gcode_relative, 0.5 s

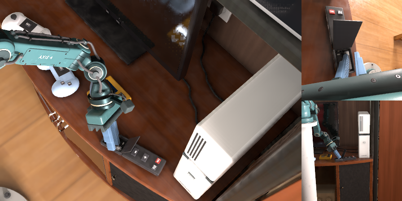R 482 -165 37, -25 -58 -78, -83 -28 48, 16. Camera 297 -433 1008, 32 28 -91, 74 -67 6

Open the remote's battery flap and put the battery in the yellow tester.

G91 G1 X5.0 Y2.3 Z-1.6 A0.0 B0.0 C0.0 S15.6
